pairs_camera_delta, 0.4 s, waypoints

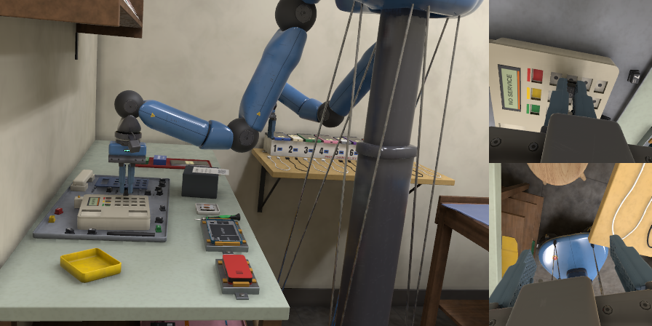R 63 -111 2026, -8 97 21, 82 -5 57, 94. L -318 67 1356, -9 97 21, 97 4 23, 10. Base. Camera 441, 8 -97 -21

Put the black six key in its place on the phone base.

R: position x=+0 y=+0 z=+0 | L: position x=+0 y=+9 z=+2 rotation rx=+0.0 ry=-0.1 rz=+0.0 grip=-2 | base forward=+0 left=+0 turn_left=+0.0
